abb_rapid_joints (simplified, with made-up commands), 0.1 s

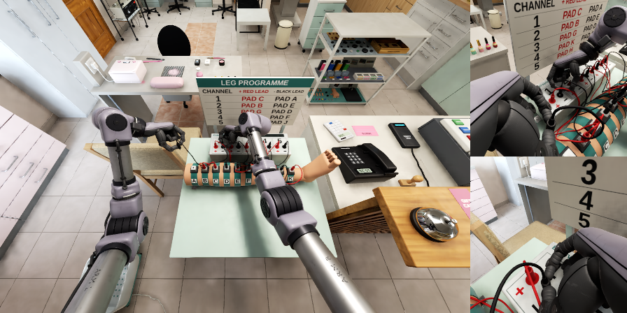R joints 55 -17 40 30 -72 -2, 660 62 941, -38 52 -77, 89 44 -14, 1, tips 14 35 108, 22 55 110, 5 46 63, -12 44 55, -28 40 50. L joints 39 16 97 60 -110 15, 559 213 1069, -37 -47 -80, -89 43 16, 0, tips 15 -35 109, 22 -55 110, 5 -45 63, -12 -43 55, -28 -41 51. Torso joints 794. Base. Head 0 60. Camera 227 0 1571, 50 0 -87, 0 -100 0
T_ROB_R: MoveAbsJ [55.1,-16.7,39.8,30.4,-72.3,-1.9], v10, fine, tool0;
T_ROB_R: g_MoveTo 0.5;
T_ROB_R: Set_thumb [14.4,34.9,108.4];
T_ROB_R: Set_index [21.6,55.2,110.5];
T_ROB_R: Set_middle [5.0,45.6,62.5];
T_ROB_R: Set_ring [-11.9,43.6,55.3];
T_ROB_R: Set_little [-27.8,40.3,50.3];
T_ROB_L: MoveAbsJ [39.5,16.0,96.6,59.5,-109.8,15.5], v10, fine, tool0;
T_ROB_L: g_MoveTo 0.3;
T_ROB_L: Set_thumb [14.7,-34.7,108.6];
T_ROB_L: Set_index [21.6,-55.4,109.9];
T_ROB_L: Set_middle [5.0,-44.7,62.7];
T_ROB_L: Set_ring [-11.8,-42.9,55.4];
T_ROB_L: Set_little [-27.9,-40.9,50.9];
Set_torso [794.1];
Set_base [0.0,0.0,0.0];
Set_head [0.1,60.0];

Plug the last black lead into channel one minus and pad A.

T_ROB_R: MoveAbsJ [54.4,-16.7,39.9,30.3,-72.0,-2.3], v40, fine, tool0;
T_ROB_R: g_MoveTo 0.0;
T_ROB_R: Set_thumb [18.4,55.3,97.0];
T_ROB_R: Set_index [19.6,35.7,96.0];
T_ROB_R: Set_middle [5.0,45.5,62.6];
T_ROB_R: Set_ring [-11.7,43.7,55.3];
T_ROB_R: Set_little [-27.8,40.3,50.2];
T_ROB_L: MoveAbsJ [39.4,16.0,96.7,59.6,-109.8,15.5], v10, fine, tool0;
T_ROB_L: g_MoveTo 0.0;
T_ROB_L: Set_thumb [17.3,-43.9,104.5];
T_ROB_L: Set_index [20.6,-45.4,103.9];
T_ROB_L: Set_middle [5.0,-44.7,62.8];
T_ROB_L: Set_ring [-11.8,-43.0,55.3];
T_ROB_L: Set_little [-27.9,-40.8,51.0];
Set_base [-0.1,0.0,0.0];
Set_head [0.3,60.1];
